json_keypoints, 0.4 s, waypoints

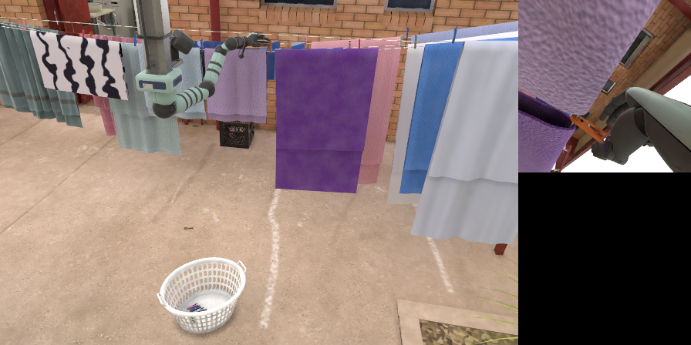R 669 -409 1501, 10 -99 -6, 99 10 10, 38, tips 15 21 124, 23 73 126, 5 73 125, -11 40 66, -27 38 59. Base. Camera -1747 -870 2068, 84 18 -52, 21 -98 1
{"arm": {"points": [657.2, -289.9, 1507.3, 640.8, -411.8, 1497.6, 697.8, -406.4, 1503.5], "thumb": [14.9, 20.7, 124.4], "index": [22.9, 73.4, 125.6], "middle": [5.0, 73.2, 125.1], "ring": [-11.3, 40.2, 66.2], "little": [-27.1, 37.8, 59.3]}, "base": [0.0, 0.0, 0.000]}

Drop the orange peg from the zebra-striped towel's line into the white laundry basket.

{"arm": {"points": [656.1, -300.5, 1507.2, 639.7, -422.5, 1497.5, 696.6, -417.0, 1503.4], "thumb": [14.9, 20.8, 124.4], "index": [22.8, 73.7, 125.7], "middle": [5.0, 73.0, 125.2], "ring": [-11.5, 40.0, 66.6], "little": [-27.4, 37.8, 59.0]}, "base": [0.0, 0.1, 0.000]}
